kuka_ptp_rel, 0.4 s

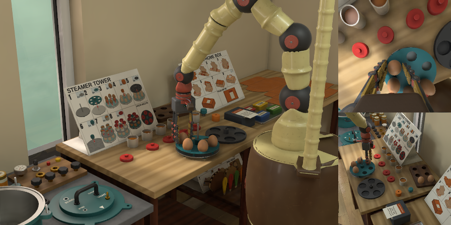R joints 13 6 37 104 0 32 41, 487 -107 56, 0 0 -100, -82 -58 0, 50. Torso joints 226. Base. Camera 75 1824 928, 22 -91 -36, -97 -24 0

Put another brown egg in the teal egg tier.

PTP_REL {A1 0.01, A2 -1.16, A3 -0.88, A4 0.36, A5 -0.04, A6 1.71, A7 0.02}
GRIP(54.9)
